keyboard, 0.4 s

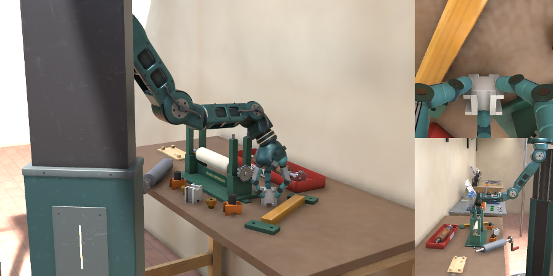R 191 530 1503, 1 100 9, -87 -4 50, 41, tips 0 -26 153, 23 13 153, -29 17 155. Base. Camera 574, 0 24 97, 100 -1 0

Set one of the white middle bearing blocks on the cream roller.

> r10 x16 thumb 0 2 -1 index -2 -1 -1
